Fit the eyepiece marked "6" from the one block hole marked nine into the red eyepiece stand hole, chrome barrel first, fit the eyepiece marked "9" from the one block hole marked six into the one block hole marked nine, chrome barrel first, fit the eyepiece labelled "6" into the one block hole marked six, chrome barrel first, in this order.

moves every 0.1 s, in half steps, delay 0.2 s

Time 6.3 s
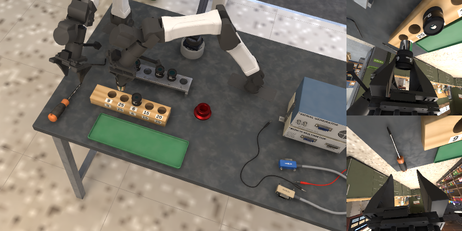C557 R432771458474581447589498454060 L475765450449585488522499402037

R602500486500462500500 L622494489503482492500
R600500485503462500500 L622486486503482494500
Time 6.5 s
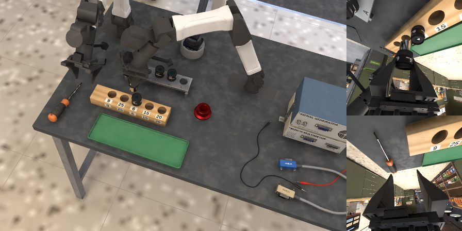C557 R440771457479581445592498461060 L483764449451586487526500403037

R599496481503462500500 L625484486503482492500
R603494479501462501500 L626488485503482492500
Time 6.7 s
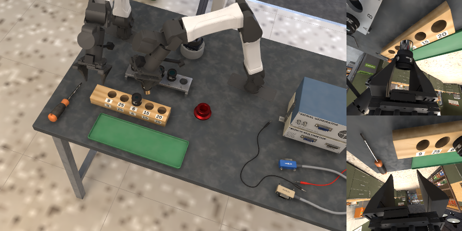C557 R452771455487581442597498476060 L497766448457589485532500405037

R609496479500462500500 L623492485503482492500
R603498482500470500500 L622494486504482493500
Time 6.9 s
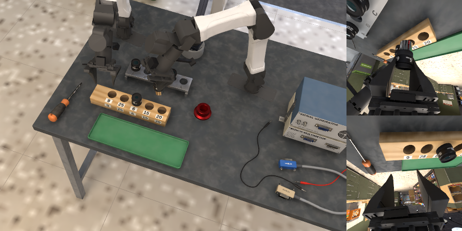C557 R459771454493581442599498485060 L505765447459590484536500407037

R583498485500478500500 L617494488504484493500
R558498490500486500500 L610502489504486496500
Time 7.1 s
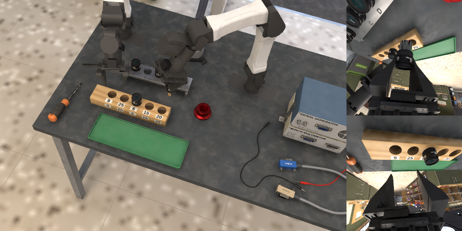C557 R471770451501581441600498500060 L520765445464592483542500409037

R540498494 L602516489501488499500
R524498496 L583534493501490499500
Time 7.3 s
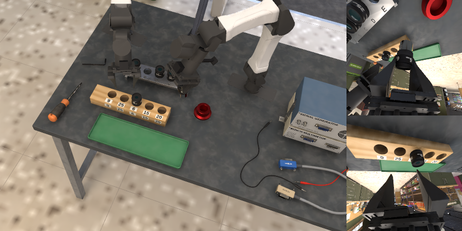C557 R479770450505581442600499507060 L531765444468593482547500412037

R514498497 L559544495501494499500
L533540496501496499500
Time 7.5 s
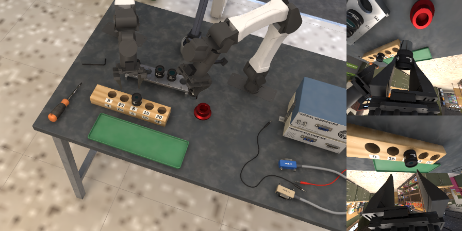C557 R483770449507581442599498510060 L541766443469593481551500414037

L514528497
L501514499
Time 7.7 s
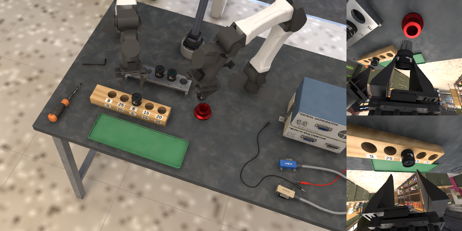C557 R485769449508581442599498510060 L547771442471594481553500415037

L497506497499500504500
hold
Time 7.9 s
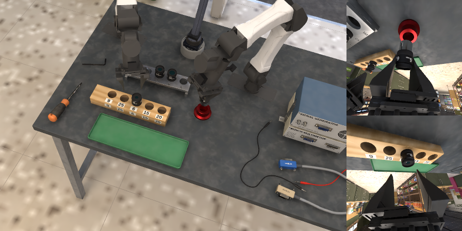C557 R485769449508581442599498511060 L549774442473594482554499416037

R501500499
L496496499500500503500
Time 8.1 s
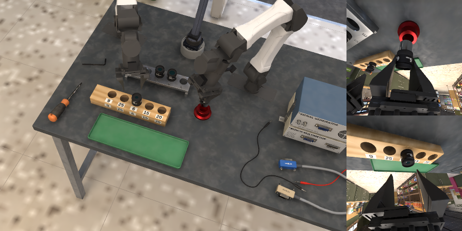C557 R485769449508581442599498511060 L550775442472594482554500416037

hold
hold
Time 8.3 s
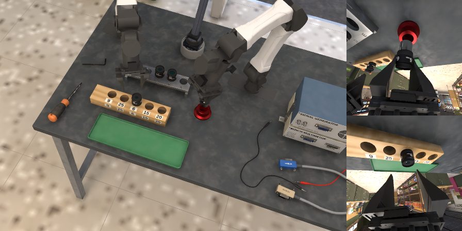C557 R485769449508581442599498511060 L550776442472594482555500416037

hold
L501504496497498500500
L504514496497498497500
L508518497499496496500
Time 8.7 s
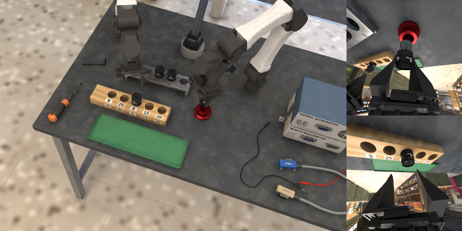C557 R485769449508581442599498511060 L550776442472594482554500416037

L507518499
L503514497
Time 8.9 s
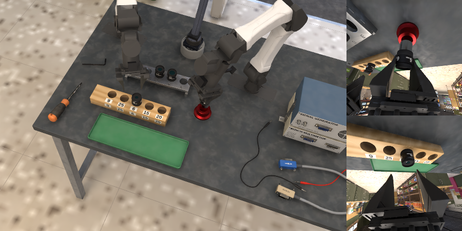C557 R485769449508581442599498511060 L550777442474595481555498416037

L499514499
L496512496
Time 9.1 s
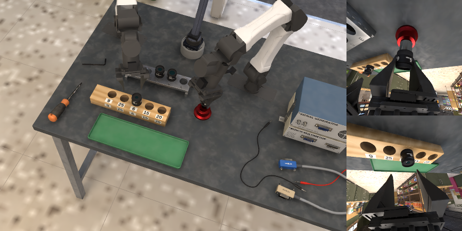C557 R485769449508581442599498511060 L551779442475595481556498417037

L496514496
L496516496
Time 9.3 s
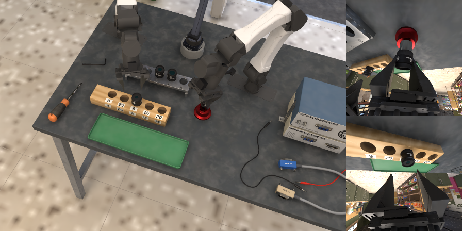C557 R485769449508581442599498511060 L551780442475595481556498417037

L497516494499498501500
L501518499496498504500
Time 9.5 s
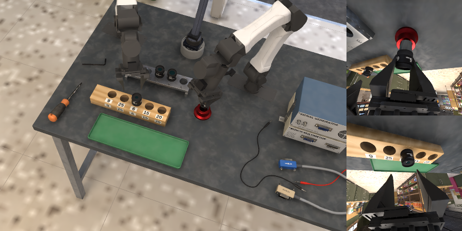C557 R485769449508581442599498511060 L551781442474595480556498417037

L506518503493500510500
L507518501489500517500
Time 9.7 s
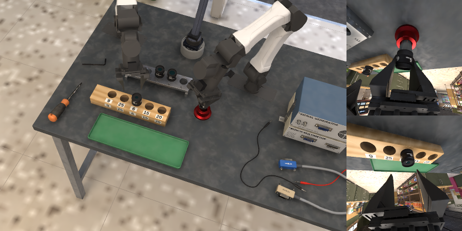C557 R485769449508581442599498511060 L550782441473594479556498417037

L507526504487500518500
L510534504487500516500
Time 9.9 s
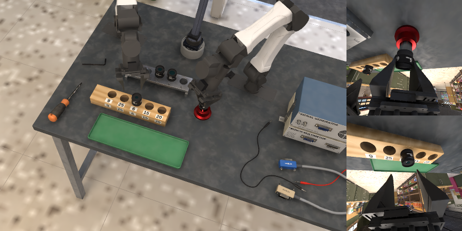C557 R485769449508581442599498511060 L550783441470593477556498417037

L513538507491500511500
L516526507496498504500
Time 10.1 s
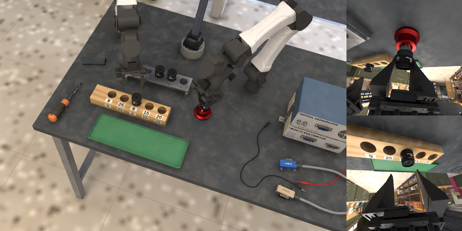C557 R485769449508581442599498511060 L550785442463589473556498417037

L514514509499498499500
L516514510503500494500
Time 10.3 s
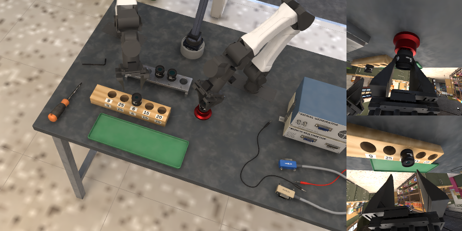C557 R485769449508581442599498511060 L551788442459586470556498417037

L514514509504500493500
L514514509
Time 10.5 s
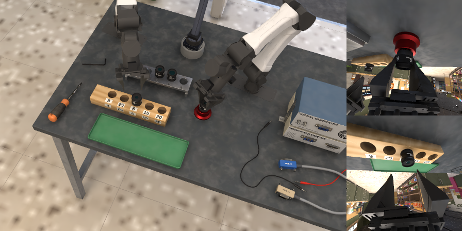C557 R485769449508581442599498511060 L551788442458585469557498418037

hold
L513514510504500493523
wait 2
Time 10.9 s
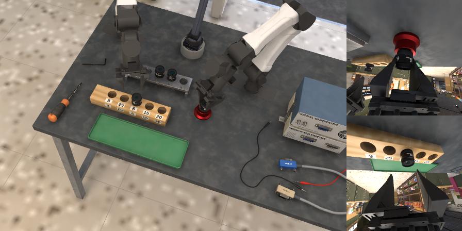C557 R485769449508581442599498511060 L551788442458586469556498418037

hold
R503502500 L511508506
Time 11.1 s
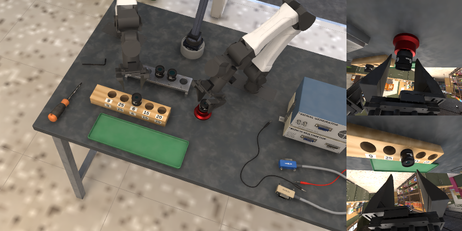C557 R485769449508581442599498511060 L551789442459586470557498418060

R510516496503498500500 L510496504503500497500
R517534489 L503480503501500499500
R520558486501498499500 L500458500
